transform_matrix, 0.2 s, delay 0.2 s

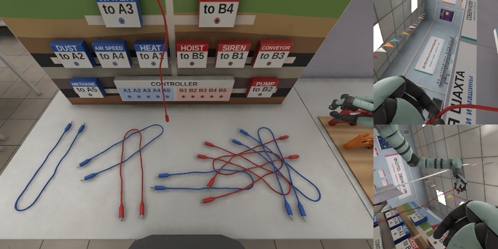R 412 -302 250, 54 68 -50, -4 62 79, 7, tips 15 25 90, 15 54 92, 5 36 62. L 561 90 615, 65 -12 -75, -43 75 -50, 0, tips 14 -32 91, 16 -45 91, 5 -38 53. Base. Head 0 41. Camera 184 -1 505, 59 0 -80, 0 -100 0
right matrix: -0.842 -0.035 0.538 0.412 0.406 0.615 0.676 -0.302 -0.355 0.788 -0.504 0.250; gripper: 0.007; thumb: 0.015 0.025 0.090; index: 0.015 0.054 0.092; middle: 0.005 0.036 0.062
left matrix: -0.623 -0.433 0.651 0.561 -0.648 0.752 -0.121 0.090 -0.437 -0.497 -0.749 0.615; gripper: 0.000; thumb: 0.014 -0.032 0.091; index: 0.016 -0.045 0.091; middle: 0.005 -0.038 0.053
base: 0.000 0.000 0.000
head: -0.001 0.721

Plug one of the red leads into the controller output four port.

right thumb: 0.014 0.025 0.091; middle: 0.006 0.036 0.062
left matrix: -0.624 -0.433 0.651 0.561 -0.648 0.752 -0.121 0.090 -0.436 -0.497 -0.750 0.615; thumb: 0.015 -0.037 0.088; index: 0.017 -0.041 0.089
head: 0.002 0.721
